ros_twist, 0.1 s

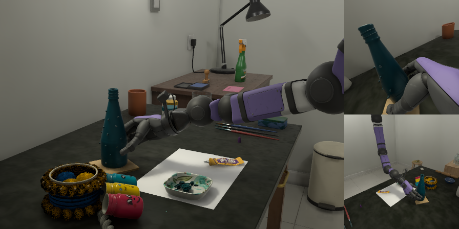R 575 -366 62, 74 37 -56, 44 -90 -1, 88, tips 15 -4 122, 21 99 121, 4 99 123, -13 95 119, -28 94 102. Base. Camera 412 545 399, 3 -96 -27, -100 -4 3

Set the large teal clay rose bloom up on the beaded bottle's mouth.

twist: {linear: {x: -0.008, y: -0.006, z: 0.007}, angular: {x: 0.00, y: 0.00, z: 0.00}}
gripper: {position: 0.093}
thumb: {thumb_x: -0.004, thumb_y: -0.046, thumb_z: 0.007}
index: {index_x: -0.007, index_y: 0.043, index_z: -0.016}
middle: {middle_x: -0.002, middle_y: 0.047, middle_z: 0.000}
ring: {ring_x: 0.000, ring_y: 0.054, ring_z: -0.001}
little: {little_x: 0.000, little_y: 0.040, little_z: -0.019}
cmd_vel: {linear: {x: 0.000, y: 0.000}, angular: {z: 0.00}}
